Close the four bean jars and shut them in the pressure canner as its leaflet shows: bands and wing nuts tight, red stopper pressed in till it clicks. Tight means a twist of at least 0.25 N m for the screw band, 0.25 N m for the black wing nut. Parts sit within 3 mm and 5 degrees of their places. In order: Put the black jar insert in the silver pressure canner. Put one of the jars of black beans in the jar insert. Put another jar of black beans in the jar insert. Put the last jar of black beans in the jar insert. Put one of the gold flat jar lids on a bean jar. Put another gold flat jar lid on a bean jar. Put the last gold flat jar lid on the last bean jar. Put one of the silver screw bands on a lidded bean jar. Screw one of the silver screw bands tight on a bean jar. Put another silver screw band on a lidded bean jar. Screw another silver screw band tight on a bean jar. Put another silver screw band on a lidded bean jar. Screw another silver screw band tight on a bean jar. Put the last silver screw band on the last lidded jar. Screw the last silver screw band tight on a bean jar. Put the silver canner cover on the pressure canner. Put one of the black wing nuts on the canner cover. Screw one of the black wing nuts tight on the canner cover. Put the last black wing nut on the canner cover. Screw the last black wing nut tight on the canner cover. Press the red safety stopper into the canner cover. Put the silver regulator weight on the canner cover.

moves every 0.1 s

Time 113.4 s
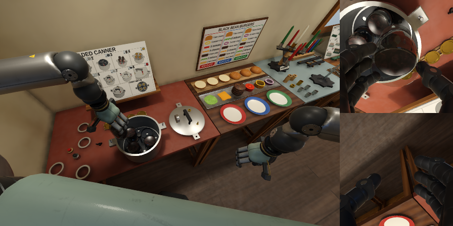C554 R585642294500600501402499521046t500470645i523532647m500532647r477533647e640538257 L439622330503600506408500539059t500537644i523465647m500460647r477470646e372540297

hold
hold
Re500504499 L502499501
L509500507e510493511
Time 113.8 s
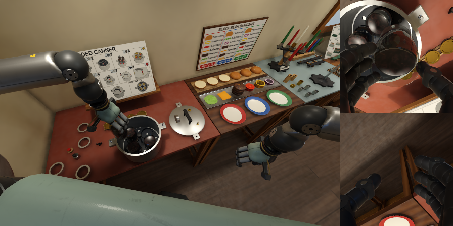C554 R585641294500600501402499521046t500470645i523532647m500532647r477533647e640537256 L440621330503600506408500539059t500537644i523465647m500460647r477470646e373540296

L518501515e520480521
L528503525e532474531
L533506531e537481534
L533506533e539490532
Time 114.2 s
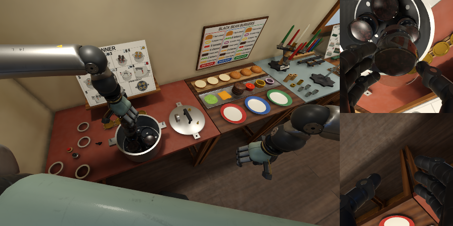C554 R585641294500600501402500521046t500470645i523532647m500532647r477533647e640537257 L451623341503600506408500539059t500537644i523465647m500460647r477470646e385531309

L531506530e537497528
L526504523
L518502516
L509500507
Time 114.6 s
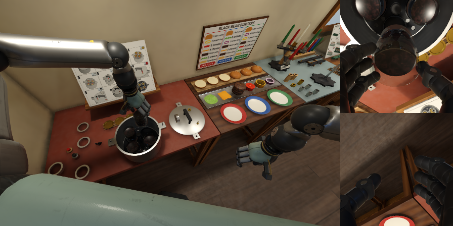C554 R585641293500600501402499521046t500470645i523532647m500532647r477533647e640537256 L462626352503600506408500539059t500537644i523466647m500460647r477470646e397530318

hold
L499498499
hold
L499500499
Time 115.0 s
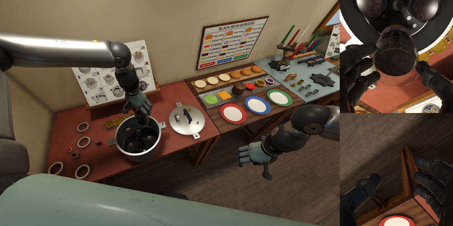C554 R585641294500600501402499521046t500470645i523532647m500532647r477533647e640537256 L463626353503600506408500539059t500537644i523466647m500460647r477470646e398530318

L501511499
L502523500
L501533499
L500537499
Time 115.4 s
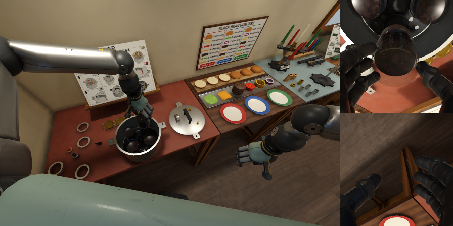C554 R585641294500600501402499521046t500470645i523532647m500532647r477533647e640537256 L463634353503600506408500539059t500537644i523465647m500460647r477470646e399536320

L499539499e510518507
L499538498
L500531498
L500523498
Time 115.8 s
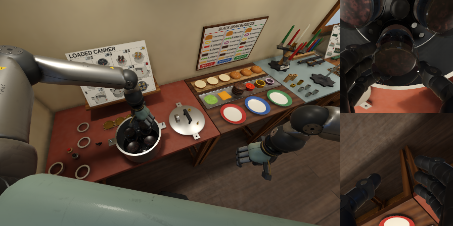C554 R585641294500600501402499521046t500470645i523532647m500532647r477533647e640537256 L463654353503600506408500539059t500537644i523465647m500460647r477470646e403545322

L500511499
L499502499
L499498498t500476495i500514497m500520497r500508498
hold
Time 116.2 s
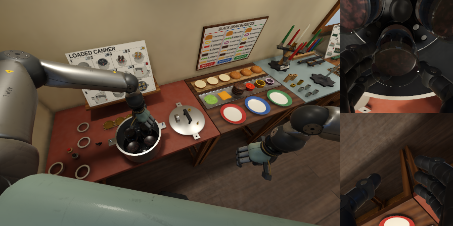C554 R585641294500600501402499521046t500470645i523532647m500532647r477533647e640537256 L463657353503600506408500539059t500537645i523466647m500460647r477470646e403547323

hold
hold
L500499499
L500501498
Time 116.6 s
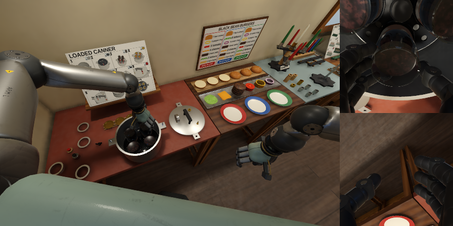C554 R585641294500600501402499521046t500470645i523532647m500532647r477533647e640537256 L463657353503600506408500539060t500537645i523466646m500460647r477470646e403547323

L500503498
L499503498
L499503499
L500503499
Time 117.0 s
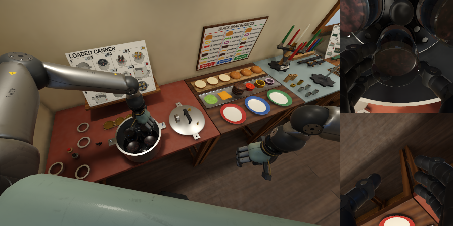C554 R585641294500600501402499521046t500470645i523532647m500532647r477533647e640537256 L463659353503600506408500539060t500537645i523466646m500460647r477470646e403548323

L500503499
L500503499
L500503499
L500503499
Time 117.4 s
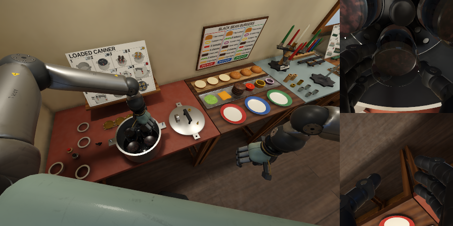C554 R585641294500600501402499521046t500470645i523532647m500532647r477533647e640537256 L463661353503600506408500539060t500537645i523466646m500460647r477471646e404549323

L499498498
hold
hold
L500498499
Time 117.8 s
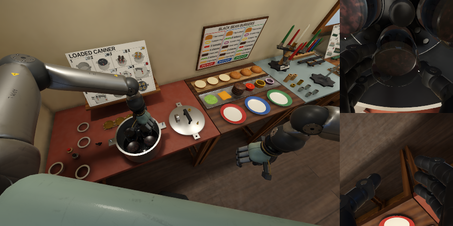C554 R585641294500600501402499521046t500470645i523532647m500532647r477533647e640537256 L463661353503600506408500539060t500537645i523466646m500460647r477471646e404549323

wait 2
L500500499t500486498i500507499m500511499r500504499
Lt500499500i500501500m500501500r500501500
Lt500501500i500499500m500499500r500499500
hold
Lt500500499i500499500m500499500r500499500
L499500499t500501500i500499500m500499500r500498500
Lt500504500i500495500m500495500r500495500
Lt500508500i500490500m500492500r500486500
